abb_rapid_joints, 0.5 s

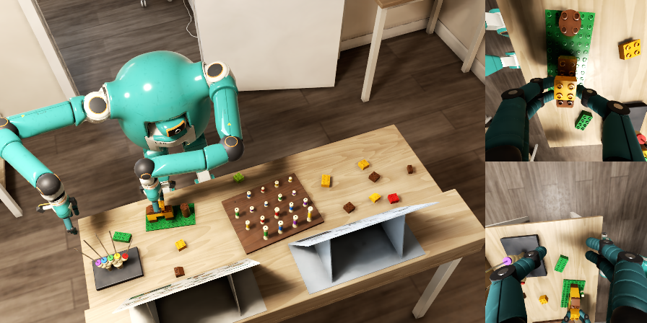R joints 77 103 -50 113 102 -86 -147, 428 -400 914, 0 0 -100, -100 -1 0, 60, tips 0 -39 145, 12 38 146, -12 38 147. L joints 107 21 -69 92 -96 95 86, 410 -102 857, -2 0 -100, 99 -13 -2, 25, tips 0 20 144, 12 -22 146, -12 -22 146. Torso joints 402. Base. Camera 1446 40 2362, -60 11 -79, 26 96 -6
T_ROB_R: MoveAbsJ [77.0,102.7,-50.4,113.4,102.0,-85.5,-146.7], vmax, fine, tool0;
T_ROB_R: g_MoveTo 59.8;
T_ROB_R: Set_thumb [0.0,-39.0,145.4];
T_ROB_R: Set_index [11.5,37.9,146.3];
T_ROB_R: Set_middle [-11.5,38.0,146.6];
T_ROB_L: MoveAbsJ [107.4,20.7,-69.3,91.9,-95.5,94.7,85.7], vmax, fine, tool0;
T_ROB_L: g_MoveTo 25.1;
T_ROB_L: Set_thumb [0.0,19.9,144.0];
T_ROB_L: Set_index [11.5,-22.2,145.8];
T_ROB_L: Set_middle [-11.5,-22.4,145.5];
Set_torso [401.8];
Set_base [0.0,0.0,0.0];

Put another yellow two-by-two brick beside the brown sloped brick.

T_ROB_R: MoveAbsJ [77.0,102.7,-50.4,113.4,102.0,-85.5,-146.8], vmax, fine, tool0;
T_ROB_R: g_MoveTo 60.1;
T_ROB_R: Set_thumb [0.0,-39.5,145.2];
T_ROB_R: Set_index [11.5,38.2,146.0];
T_ROB_R: Set_middle [-11.5,38.0,146.3];
T_ROB_L: MoveAbsJ [107.4,19.4,-69.7,90.4,-96.1,94.1,86.0], vmax, fine, tool0;
T_ROB_L: g_MoveTo 10.6;
T_ROB_L: Set_thumb [0.0,-8.3,129.7];
T_ROB_L: Set_index [11.5,2.5,135.9];
T_ROB_L: Set_middle [-11.5,1.3,136.6];
Set_base [-0.1,-0.1,0.0];
